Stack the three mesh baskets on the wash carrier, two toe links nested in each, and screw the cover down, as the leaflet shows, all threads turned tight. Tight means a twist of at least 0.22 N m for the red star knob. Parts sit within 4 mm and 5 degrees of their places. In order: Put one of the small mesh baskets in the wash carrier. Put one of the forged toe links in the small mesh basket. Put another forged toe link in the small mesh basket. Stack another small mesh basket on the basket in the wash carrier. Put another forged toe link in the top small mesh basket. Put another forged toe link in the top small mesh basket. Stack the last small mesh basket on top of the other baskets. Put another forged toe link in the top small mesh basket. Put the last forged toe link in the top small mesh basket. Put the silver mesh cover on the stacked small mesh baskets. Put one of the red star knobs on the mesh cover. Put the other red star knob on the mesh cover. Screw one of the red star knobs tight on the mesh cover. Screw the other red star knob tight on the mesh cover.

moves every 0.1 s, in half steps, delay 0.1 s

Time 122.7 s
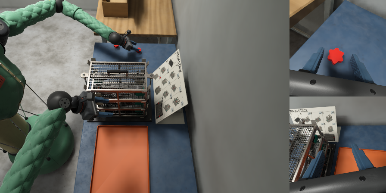C558 R478699359574562526533500406060e387693233 L508794549574562527535500406060e357736592

L514534505e523518485
L512528503e521514487
L510522503
L506514502
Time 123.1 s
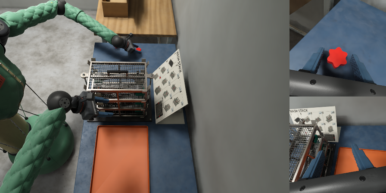C558 R478699359574562526533500406060e387693233 L511801550574562527535500406060e359738590

L502502500
hold
L498496498500500498460
L498496500500500498460
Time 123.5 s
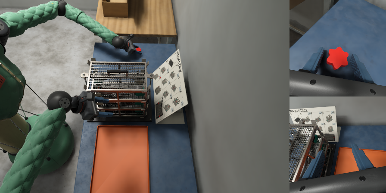C558 R478699359574562526533500406060e387693233 L512802550574562527535500406060e360739589

L498498500500500500460
L498496500500500500460
L498496498500500500490
L498496498500500500490
L498496498500500500490
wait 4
L500472498
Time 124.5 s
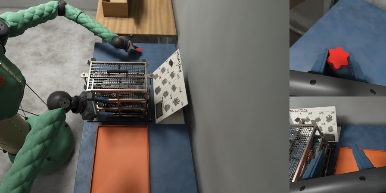C558 R478699359574562526533500406060e387693233 L511802550574561527535500406041e360740589

L500446494
L501422482
L502412470500498500500e524478497
L505408452500496500500e535480490
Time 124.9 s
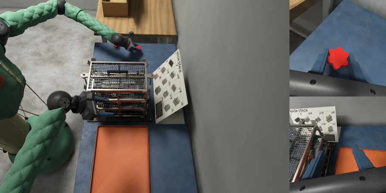C558 R478699359574562526533500406060e387693233 L512793548574561527535500406041e360737590

L508412439500496500500
L510418433500496500500
L508420429500496500500
L508418429500496500500
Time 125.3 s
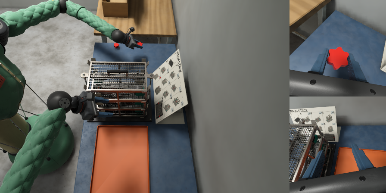C558 R478699359574562526533500406060e387693233 L514773534573562529538500407041e369733587

L508418429500496500500e558490470
L508420431500496500500e560488468
L508420431500496500500e564486464
L510420431500496500500
